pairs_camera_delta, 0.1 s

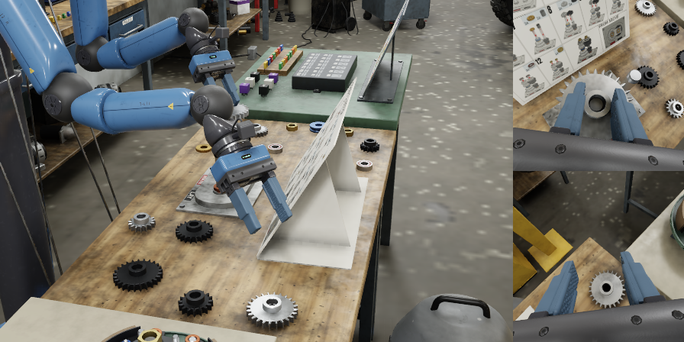R 21 80 1099, 44 86 -25, -81 26 -53, 54. L -70 -164 1548, 38 88 -29, -87 23 -44, 33. Base. Camera 734, -2 -90 -43

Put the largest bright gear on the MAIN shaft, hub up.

R: position x=-1 y=-1 z=+0 | L: position x=-1 y=+13 z=+8 rotation rx=+0.0 ry=+0.0 rz=+0.1 grip=-33 | base forward=+0 left=+0 turn_left=+0.0
